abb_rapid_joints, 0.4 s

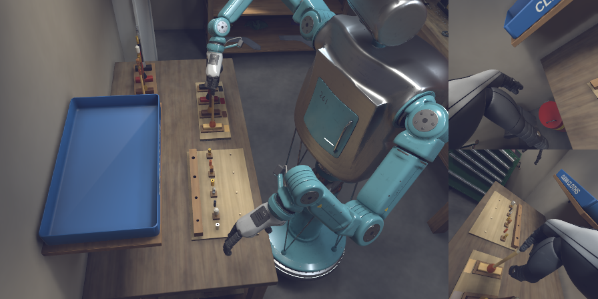R joints 20 102 -43 117 126 -32 -57, 345 -381 216, 1 4 -100, 63 78 4, 21, tips 15 22 124, 15 72 125, 6 43 74. L joints 43 17 -10 108 18 -106 15, 537 247 293, 0 0 -100, -100 0 0, 96, tips 15 12 123, 21 -106 124, 4 -106 125. Torso joints 395. Base. Camera 782 552 1104, -30 -56 -77, -90 43 4
T_ROB_R: MoveAbsJ [20.1,102.0,-43.4,116.9,126.4,-32.0,-57.0], vmax, fine, tool0;
T_ROB_R: g_MoveTo 20.6;
T_ROB_R: Set_thumb [15.0,21.9,124.4];
T_ROB_R: Set_index [15.1,71.8,124.8];
T_ROB_R: Set_middle [6.5,43.2,74.2];
T_ROB_L: MoveAbsJ [42.7,17.0,-10.1,107.6,17.8,-105.9,14.8], vmax, fine, tool0;
T_ROB_L: g_MoveTo 96.0;
T_ROB_L: Set_thumb [15.2,12.0,123.1];
T_ROB_L: Set_index [21.2,-105.7,124.2];
T_ROB_L: Set_middle [4.1,-106.2,125.3];
Set_torso [395.1];
Set_base [0.0,0.0,0.0];

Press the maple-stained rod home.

T_ROB_R: MoveAbsJ [19.3,100.6,-44.0,115.9,125.2,-31.3,-57.4], vmax, fine, tool0;
T_ROB_R: g_MoveTo 21.1;
T_ROB_R: Set_thumb [14.9,22.1,124.4];
T_ROB_R: Set_index [15.1,71.8,125.8];
T_ROB_R: Set_middle [6.5,43.3,74.4];
T_ROB_L: MoveAbsJ [42.9,16.9,-10.3,107.3,17.6,-105.8,14.9], vmax, fine, tool0;
Set_base [-0.1,-0.1,0.0];
